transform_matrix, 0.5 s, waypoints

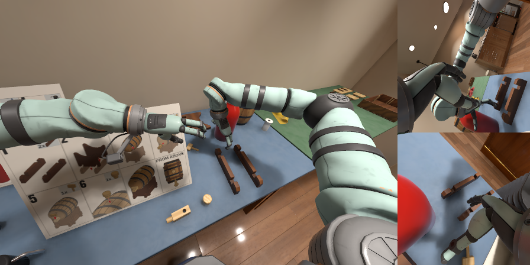R 517 -318 101, 43 -13 -90, -90 -16 -41, 81, tips 13 -26 94, 18 102 97, 4 103 97. L 410 -132 246, 7 -68 -73, 47 67 -58, 56, tips 13 -5 105, 18 -73 106, 3 -74 105. Base. Head -24 32. Camera 192 -38 490, 64 -34 -69, -40 -91 9
right matrix: 0.094 -0.899 0.427 0.517 -0.978 -0.163 -0.127 -0.318 0.184 -0.406 -0.895 0.101; gripper: 0.081; thumb: 0.013 -0.026 0.094; index: 0.018 0.102 0.097; middle: 0.004 0.103 0.097
left matrix: -0.878 0.473 0.069 0.410 0.305 0.667 -0.680 -0.132 -0.368 -0.576 -0.730 0.246; gripper: 0.056; thumb: 0.013 -0.005 0.105; index: 0.018 -0.073 0.106; middle: 0.003 -0.074 0.105
base: 0.000 0.000 0.000
head: -0.418 0.553

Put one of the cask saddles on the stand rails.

right matrix: 0.443 -0.761 0.474 0.613 -0.855 -0.518 -0.031 -0.280 0.269 -0.392 -0.880 0.130; thumb: 0.013 -0.022 0.096; index: 0.018 0.099 0.097; middle: 0.004 0.101 0.098
left matrix: -0.878 0.473 0.069 0.410 0.306 0.666 -0.680 -0.132 -0.368 -0.576 -0.730 0.246; gripper: 0.057; middle: 0.003 -0.073 0.105
